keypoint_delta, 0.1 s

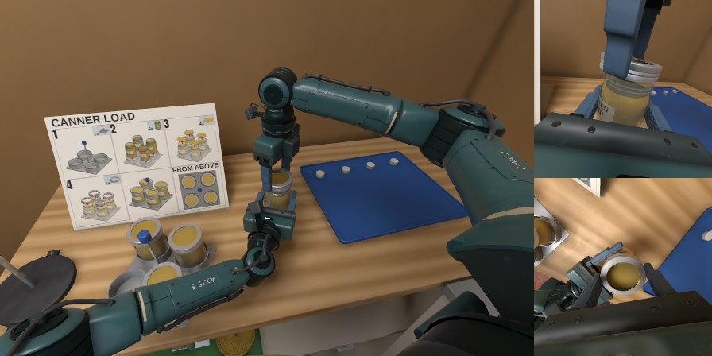R 23 374 445, 1 100 -1, 56 0 83, 71. L 30 435 451, 25 0 97, 97 0 -25, 67. Base. Head -27 40. Camera 547, 0 65 76, 100 0 0

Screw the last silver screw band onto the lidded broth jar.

R500500499506500509495500492 L500499500491500502510500497 E501500
